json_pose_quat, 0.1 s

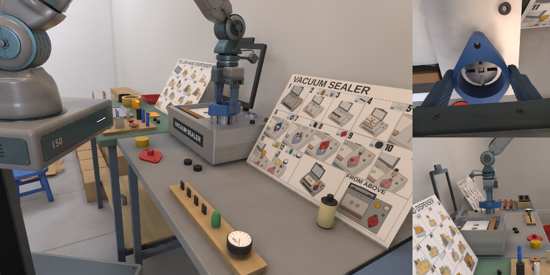R 525 232 162, 0 1 -100, 58 -81 0, 74. Camera 559 -583 337, -10 94 -32, 99 12 3
{"arm": {"position": [0.525, 0.232, 0.162], "rotation": [0.003, -0.953, -0.304, 0.000], "gripper": 0.074}}

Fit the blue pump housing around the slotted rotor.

{"arm": {"position": [0.525, 0.231, 0.159], "rotation": [0.003, -0.953, -0.304, -0.001], "gripper": 0.064}}
